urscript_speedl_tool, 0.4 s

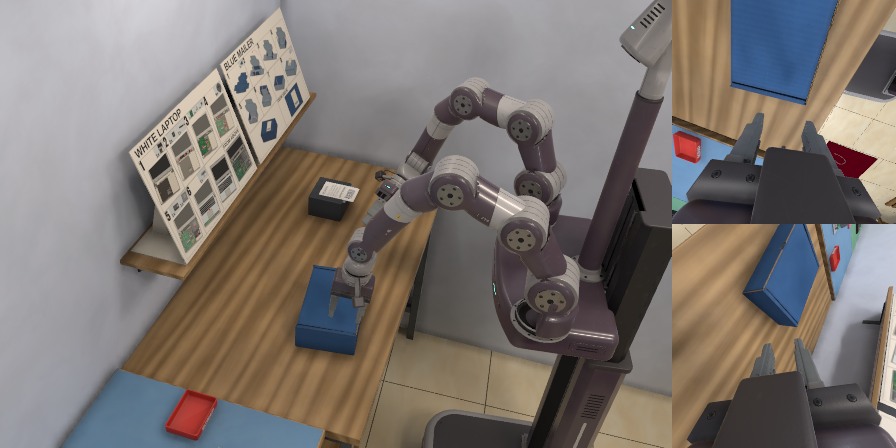R 150 1207 1514, -59 62 -52, -47 -78 -41, 30. L 75 1212 1170, -13 99 2, 98 13 -14, 56. Base. Camera 2174, 3 62 78, 100 -4 0

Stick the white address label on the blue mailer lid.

speedl(in_tool([-0.118, -0.068, -0.070, -0.07, -0.52, 0.36]), a=5) # right
rq_move(173) # right
speedl(in_tool([-0.012, -0.024, 0.003, 0.00, 0.00, 0.02]), a=5) # left
rq_move(103) # left
set_base([0.000, 0.000, 0.000])
